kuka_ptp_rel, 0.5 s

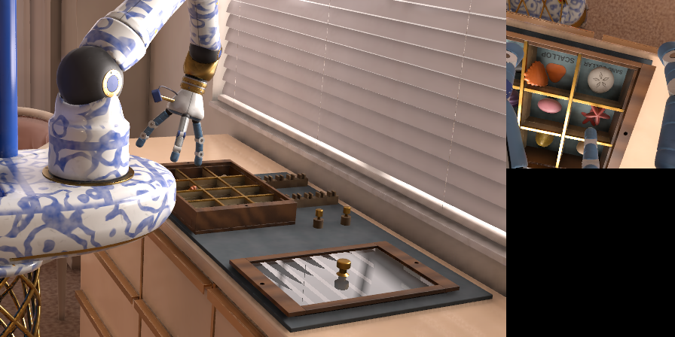R joints -30 49 22 89 -7 61 -21, 350 348 109, -32 -8 -94, 27 95 -17, 142, tips 0 -82 146, 71 41 147, -71 41 147. Torso joints 539. Base. Camera -324 -1386 614, 44 86 -27, 90 -44 7

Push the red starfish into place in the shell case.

PTP_REL {A1 -4.60, A2 0.96, A3 -3.17, A4 -1.72, A5 13.59, A6 -9.59, A7 28.03}
